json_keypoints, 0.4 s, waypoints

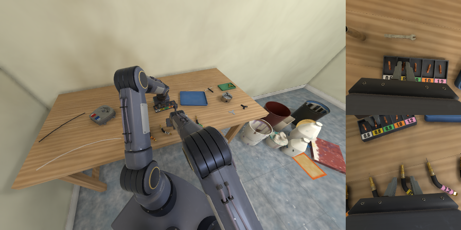R 429 303 18, 35 32 -88, 68 -74 0, 36. L 522 492 19, 18 29 -94, 83 -55 -1, 9. Camera 37 47 656, 54 37 -76, 56 -83 0
{"right": {"points": [387.7, 264.6, 124.1, 410.5, 323.3, 18.2, 448.1, 282.4, 18.2]}, "left": {"points": [500.7, 457.6, 131.6, 534.4, 484.1, 18.6, 510.2, 500.3, 18.9]}}

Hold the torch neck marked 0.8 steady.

{"right": {"points": [386.9, 264.4, 124.1, 421.7, 310.1, 18.3, 435.2, 295.3, 18.3]}, "left": {"points": [500.1, 457.7, 131.4, 530.7, 486.7, 18.5, 513.9, 498.0, 18.7]}}
